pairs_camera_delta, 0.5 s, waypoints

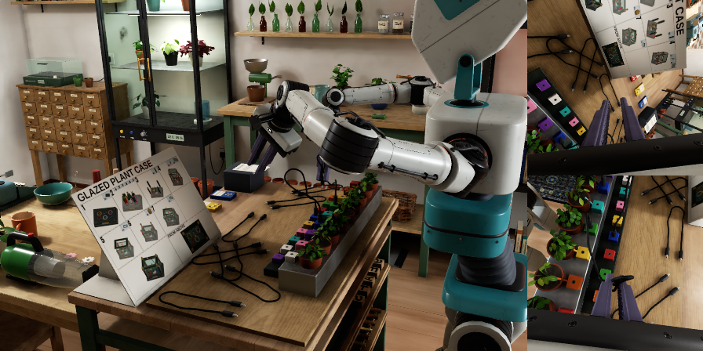R 187 6 1763, -14 98 -12, -93 -9 34, 11. L -18 -26 1421, -33 58 74, -63 -72 29, 21. Base. Camera 721, -3 -94 -33

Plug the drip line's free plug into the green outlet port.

R: position x=+14 y=+35 z=-16 rotation rx=-0.1 ry=-0.1 rz=+0.0 grip=-11 | L: position x=-65 y=+48 z=-37 rotation rx=+1.0 ry=-18.6 rz=-33.6
